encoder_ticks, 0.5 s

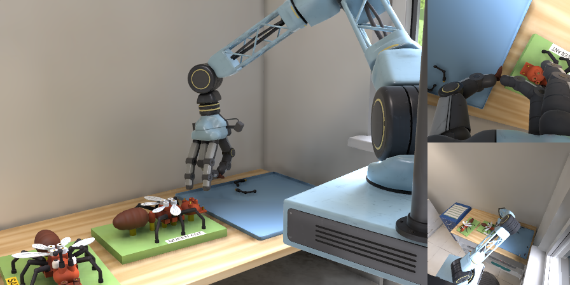R joints 49 56 54 99 -52 63 -72, 701 -154 910, -12 -3 -99, -15 99 -1, 6, tips 0 -17 158, 30 95 176, 0 13 160, -30 94 176. Torso joints 524. Camera -353 921 1361, 69 -69 -23, -71 -70 -2
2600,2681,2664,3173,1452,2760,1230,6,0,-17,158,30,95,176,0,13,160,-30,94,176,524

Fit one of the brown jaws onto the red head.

2617,2744,2784,3165,1418,2857,753,0,0,-9,154,30,95,176,0,1,154,-30,94,176,524
